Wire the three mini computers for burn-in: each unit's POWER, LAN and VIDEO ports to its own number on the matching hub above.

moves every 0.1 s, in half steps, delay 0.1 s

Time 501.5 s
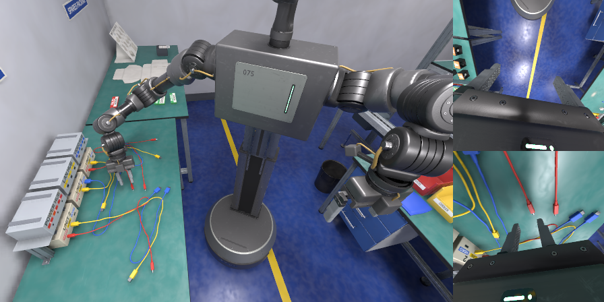C545 R393709395512595470592500539036e413631467 L580612306500600500599500514110e640527312

hold
hold
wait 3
R497500501
hold
hold
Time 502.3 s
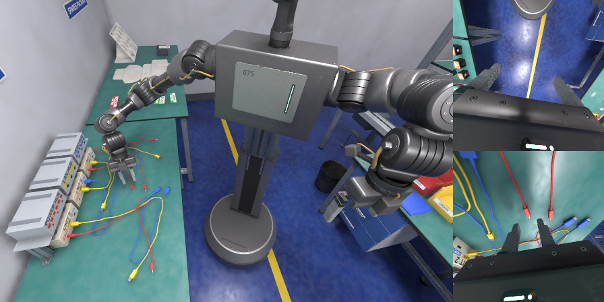C545 R394710397514595470591500542036e413630468 L580612306500600500599500513110e640527312

hold
R499528502500490500500
R496554503500484500500
R497560501500486500500
R498546499
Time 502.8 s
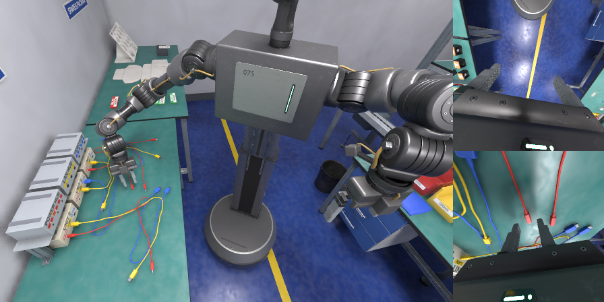C545 R393716397516595471588500548036e413631466 L581612306500600500599500514110e640527312

R500526500
hold
hold
hold
hold
